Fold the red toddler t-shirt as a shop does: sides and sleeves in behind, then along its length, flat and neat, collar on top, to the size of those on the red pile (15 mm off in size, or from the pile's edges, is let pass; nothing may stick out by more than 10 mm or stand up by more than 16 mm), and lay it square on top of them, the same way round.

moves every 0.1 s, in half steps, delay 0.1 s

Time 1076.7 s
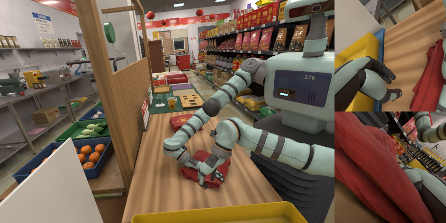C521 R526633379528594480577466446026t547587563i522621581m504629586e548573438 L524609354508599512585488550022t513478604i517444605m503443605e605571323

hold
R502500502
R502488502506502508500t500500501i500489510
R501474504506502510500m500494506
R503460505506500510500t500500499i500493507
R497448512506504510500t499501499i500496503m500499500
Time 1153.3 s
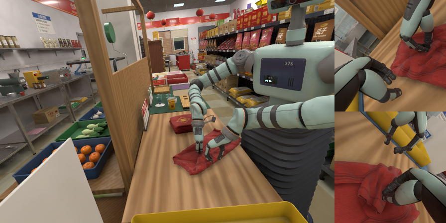C521 R527617409500600500474500403000t512539604i518544605m503541605e542559503 L536607381500600500600500502019t513477604i518445605m503445605e600533325

Ri499482491 L498496498
Rt505523488
Rm502493496
hold
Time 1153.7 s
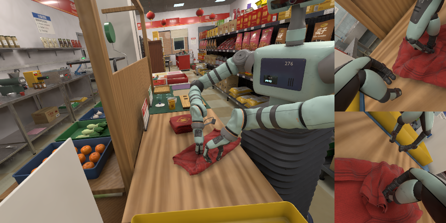C521 R527619409500600500474500403000t511545602i518541604m502539604e542560503 L536606380500600500600500502019t513477604i518445605m503445605e600533325

Ri498487493
R500498502t504515491i498488494
R497498503
R493496503
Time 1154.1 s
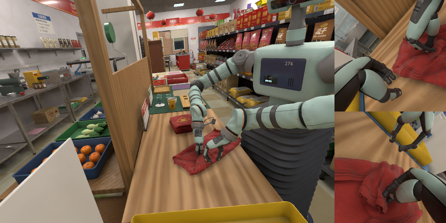C521 R527619409500600500474500404000t511549600i517539603m503538603e542560503 L536606380500600500600500502019t513477604i518445605m503445605e600533325

R487496503500498502500
R485498505 L502498500
R484498507
R484496507t505514492
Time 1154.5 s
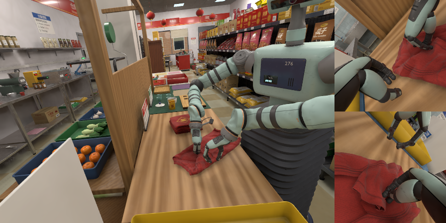C521 R523619410500600500475500403000t511549600i517539603m503537603e541558503 L536607380500600500600500502019t513477604i518445605m503445605e600533325

R485496505
R489498504
R491498502
hold
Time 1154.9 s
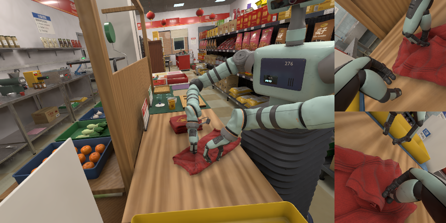C521 R520619411500600500475500403000t511549600i517539603m503535601e541558503 L536607380500600500600500502019t513477604i518445605m503445605e600533325

R500496500m501499500
hold
hold
hold
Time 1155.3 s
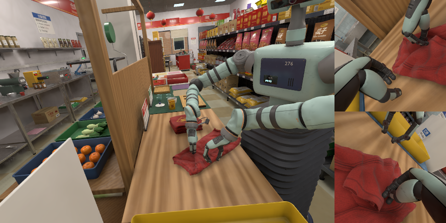C521 R520619411500600500475500403000t511549600i517538603m504533600e541557503 L536607380500600500600500502019t513477604i518445605m503445605e600533325

hold
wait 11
R502492500t504513493i499491495 Lt500505500i500496500m500495500
R502486500t502498500i500503500m499511504 L500496500500502500500t500510500i500490500m500490500
R500482500t501475504i501521503m499527505 L498496500t500513500i500487500m500487500
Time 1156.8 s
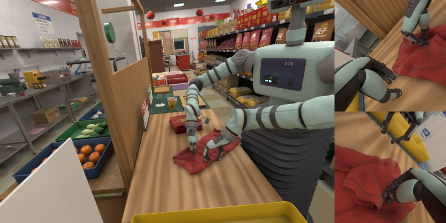C521 R520618411500600500475500403000t512549600i517538602m504534600e541557503 L535606380500600500600500501027t512481604i518441605m503440605e600533325

R498478502500502500500t501465504i501529503m500535505 L496498499t500510500
R494478501500504500500t502465506i501526504m499532507 L490498498500498500500
R490480498500506500500t501463508i501527505m499530509 L486498499500496500500
R487482495500508500500t500474503i499515501m500518503 L480498497500494502500
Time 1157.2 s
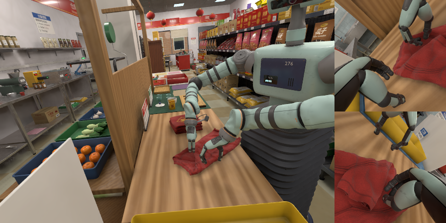C521 R517613411500600500471500404036t513517605i519565606m503565605e540555503 L532607380500600500600500503046t512490604i518431605m503431605e599533326

R483486494500510500500m500506500 L478500497500492502500
R481490496500510500500 L478500497500492500500
R481492496500510500500 L480500499500492500500
R483494494500508500500 L479500501500492500500
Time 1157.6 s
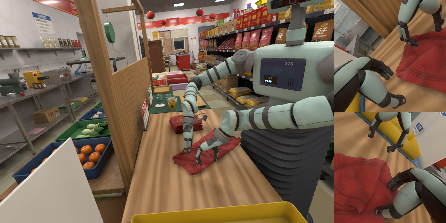C521 R513612410500600500465500406047t513510604i518569605m503569605e539554502 L528607379500600500600500509047t512490604i518431605m503431605e597534329

R481496492500508500500 L481500502500494500500
R481496492502508500500 L479500501500494500500
R479494491502508500500 L479502501500494500500
R479494491502508498500 L481502502500494500500
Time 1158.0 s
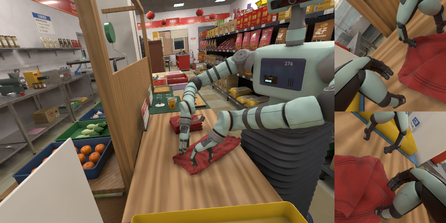C521 R508612408501600501459501409047t513509604i518569605m503569605e538554498 L522608380501600500599499514047t512490604i518431605m503431605e594536333

R480496489500506498500 L481502504502494498500
R478496489500506500500 L481502504502494498500
R476496488502508500500 L481502504500494500500
R476496486502508498500 L480502506500492498500e484502525
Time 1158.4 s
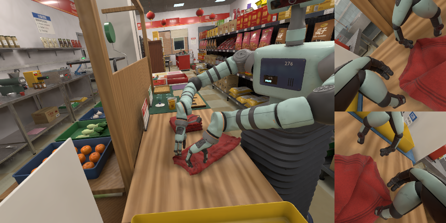C521 R503612406502600502455502411047t513509604i518569605m503569605e537553494 L518610380502600501598498518047t512490604i518431605m503431605e592537337

R478496487502506498500 L480504506502494498500e484502527
R478496489502504498500 L482504506502494498500
R480496487500504498500 L486502507
R484496490500504500500 L490502506500496500500
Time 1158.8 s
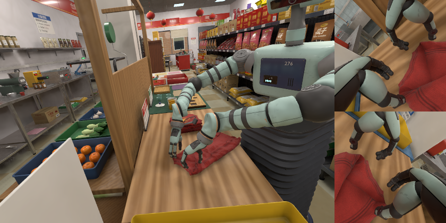C521 R497612402504600503451505413047t513509604i518569605m503569605e536553488 L513611382504600503597496522047t512490604i518431605m503431605e589537342

R492496492 L493500503
R497496497502502500500 L498498502500498500500
hold
hold
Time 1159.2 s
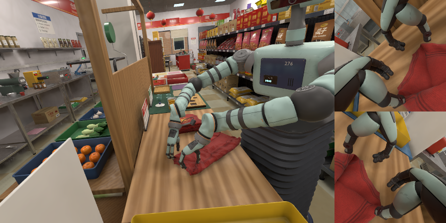C521 R496611402504600504450505414047t513509604i518569605m503569605e536552486 L512611382504600503597495524047t512490604i518431605m503431605e588538344

L502496498
hold
R502502498 L502500498500502500500
R504506499498498502500 L504506499
R507510497498496502500 L506512499502502500500
R507514497498496502500 L506516499502504500500
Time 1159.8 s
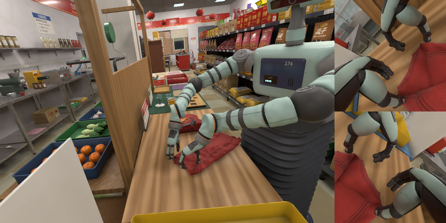C521 R496613401504600503451504413047t513509604i518569605m503569605e537554486 L512613382504600503597495523047t512490604i518431605m503431605e588539344

R505518497498496502500 L507518497500504502500
R504520499 L504520499
R504520501 L504520501
R504518501 L504518501
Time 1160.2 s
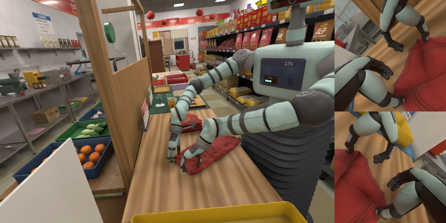C521 R497618401503600502453503412047t513509604i518569605m503569605e538556485 L513618382503600503598496521047t512490604i518431605m503431605e589543344

R504512501 L502512500
R502508500 L502508500
hold
hold
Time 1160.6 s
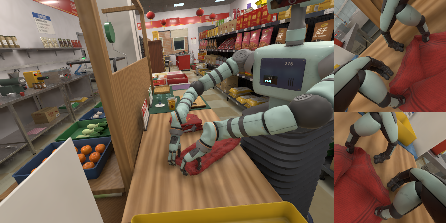C521 R497621401503600502453503412048t513509604i518569605m503569605e539557484 L513621382503600503598496521047t512491604i518431605m503431605e589544345

hold
Rt500504500i500497500m500497500 Lt501496500i500503500m500502500
R502498500503498497500t500506500i500495500m500495500 L502500498502502498500t500494500i500505500m500505500
R502498500505498495500i500495500 L504500499503502495500i500505500
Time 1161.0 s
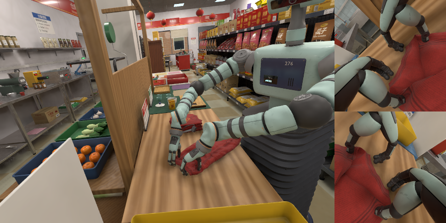C521 R497621401505600503453505412042t513512604i518566605m503566605e538557484 L513621382505600504598495520042t513488604i518434605m503434605e589544345

R502498500505500497500t500505500i500495500m500495500 L504500499503500495500t500495500i500504500m500505500
R503500503503500497500t500504500i500495500m500495500 L504500499t500496500i500504500m500504500
R503500503503500497500t500504500i500495500m500495500 L506502499502500498500t500496500i500504500m500504500
R503502505t500504500i500495500m500495500 L506502499503500497500t500496500i500504500m500504500
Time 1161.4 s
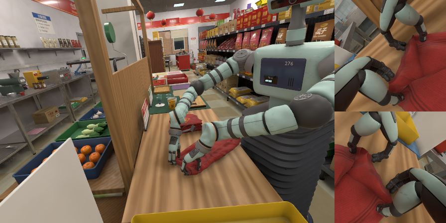C521 R497620401507600505454508412034t513516604i518562605m503561605e538556482 L513621382507600505598492520034t513485604i518439605m503437605e589544345

R503504505502500498500t500504500i500494500m500495500 L506502499t500496500i500504501m500504501
R503504505503500497500t500504500i500494500m500495500 L506504499503500497500t500496500i500504501
R503504505505500495500t500505500i500494500m500495500 L507504497503500495500t500496500i500505500m500504501
R501504504505500495500t500505500i500493500m500495500 L507506497503500495500t500495500i500507499m500505500
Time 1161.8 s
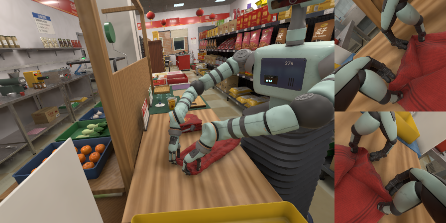C521 R497620402509599507454510412025t513519605i518559606m503555605e538556482 L514620382509599507598490520027t513481605i518441606m503441605e589544344

R501506504505500495500t500505500i500493499m500495500 L506506499503500495500t500495500i500507499m500505500
R503506507507500495500t500505500i500492499m500495500 L506506499506500493500t500495500i500505500m500504500
R503504507508500494500t500505500i500493499m500495500 L506504499506500491500t500495500i500504500m500504501
R501504506508500494500t499505500i500495500m500495500 L508504500506500493500t499495500i500504500m500503501
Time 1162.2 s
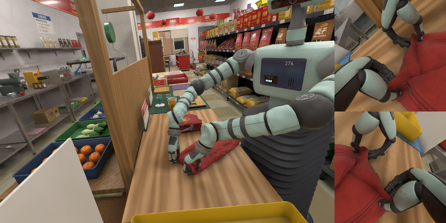C521 R497621402513599510454515412013t513525605i518552605m504549605e538556480 L515620381513599511597485519016t513476605i518448605m504447605e589544344

R501504506506500493500t499506500i500495500m500495500 L506504499503498495500t499495500i500505500m500504501
Rt499506500i500495500m500495500 L506502499503498495500t499494500i500505500m500504501
R503504507502500498500t500507500i500495500m500495500 L508504500t500494500i500505500m500504501
R505502507t500508499i500494500m500495500 Lt500493500i500506500m500504501
